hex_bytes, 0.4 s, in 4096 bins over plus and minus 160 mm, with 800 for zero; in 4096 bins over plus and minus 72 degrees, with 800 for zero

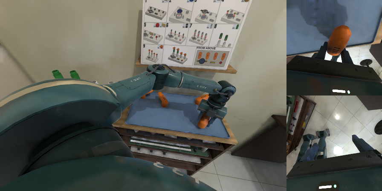R 427 273 -194, 0 100 0, 65 0 -76, 110. L 328 470 317, -8 99 -12, 82 0 -57, 41. Base. Head 49 41. Camera 530, 0 66 75, 100 0 0

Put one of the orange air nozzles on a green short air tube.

80080080080080080000060D4286CA7B17FF5B8B3D800800800800800
